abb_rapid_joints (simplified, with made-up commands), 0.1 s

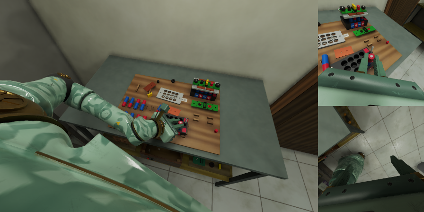R joints 8 42 12 115 152 165 114, 355 -434 145, 0 0 -100, 0 -100 0, 110. L joints 45 51 -94 130 -1 -67 99, 389 110 99, 74 -38 -56, -46 -89 0, 17. Torso joints 362. Base. Head 32 55. Camera 119 39 608, 49 31 -82, 54 -84 0
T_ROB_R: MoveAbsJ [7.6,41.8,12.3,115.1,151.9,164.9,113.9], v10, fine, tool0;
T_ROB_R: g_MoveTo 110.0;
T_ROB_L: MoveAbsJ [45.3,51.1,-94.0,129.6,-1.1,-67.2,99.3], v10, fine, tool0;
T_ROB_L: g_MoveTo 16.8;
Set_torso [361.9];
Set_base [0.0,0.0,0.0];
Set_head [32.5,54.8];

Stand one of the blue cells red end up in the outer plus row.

T_ROB_L: MoveAbsJ [44.7,50.8,-94.1,128.6,-2.2,-66.6,99.5], v40, fine, tool0;
T_ROB_L: g_MoveTo 0.4;
Set_base [0.0,0.1,0.0];
